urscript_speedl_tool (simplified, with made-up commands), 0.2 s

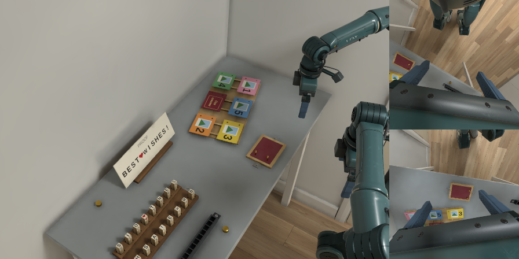R 352 906 998, 0 100 0, -20 0 -98, 110. L 382 835 643, 0 100 0, -20 0 -98, 110. Base. Camera 1155, 0 72 69, 100 0 0

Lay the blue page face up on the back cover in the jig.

right: speedl(in_tool([0.000, 0.000, 0.000, 0.00, 0.00, 0.00]), a=5)
right: rq_move(0)
left: speedl(in_tool([0.000, 0.000, 0.000, 0.00, 0.00, 0.00]), a=5)
left: rq_move(0)
set_base([0.007, -0.169, 0.58])
